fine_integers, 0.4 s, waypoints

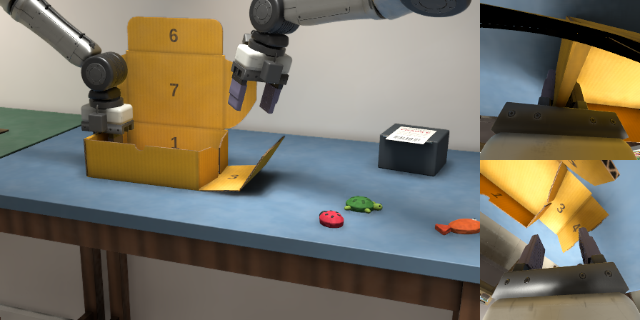R 397 -171 160, -1 26 -97, 73 -65 -18, 60. L 390 143 30, 0 0 -100, 2 -100 0, 18. Base. Camera -712 -551 413, 90 33 -30, 34 -94 0
39720,-17086,15999,-26518,-11638,-1361,6005,38987,14328,3011,-31366,-245,4,1833,0,0,0

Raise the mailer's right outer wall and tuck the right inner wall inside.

39648,-20050,15404,-27214,-7543,-979,6004,38892,14307,2709,-31420,-237,26,1757,0,-7,-1
